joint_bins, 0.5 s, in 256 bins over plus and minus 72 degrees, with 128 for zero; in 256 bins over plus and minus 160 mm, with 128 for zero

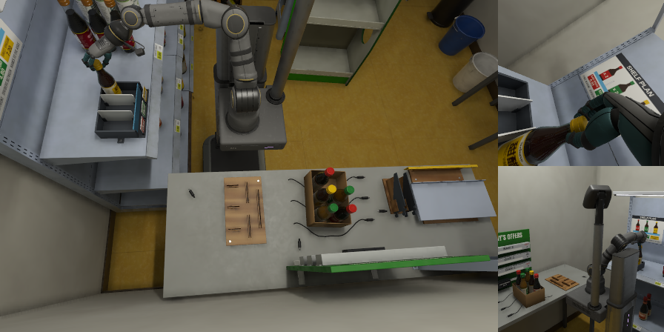R joints -4 -32 -95 94 3 32 -58, -17 -509 319, 1 -42 -91, 56 -75 35, 24, tips 13 21 105, 18 57 106, 4 58 107. Torso joints 536. Base. Camera 650 -109 1098, -34 11 -93, 7 99 9

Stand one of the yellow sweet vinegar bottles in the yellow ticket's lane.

128 128 128 128 128 128 128 170 128 98 131 128 144 130 128 144 130 128 128 128 128
